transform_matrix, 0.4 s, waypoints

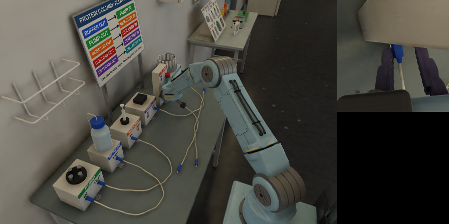R 628 -448 48, 44 -53 -72, 1 -80 60, 27. Base. Camera 192 491 821, 31 -70 -64, -92 -39 -2
matrix: 0.896 0.013 0.444 0.628 0.274 -0.803 -0.530 -0.448 0.349 0.596 -0.723 0.048; gripper: 0.027
base: 0.000 0.000 0.000

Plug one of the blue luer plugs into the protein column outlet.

matrix: 0.897 0.012 0.442 0.607 0.272 -0.802 -0.532 -0.435 0.348 0.597 -0.723 0.065
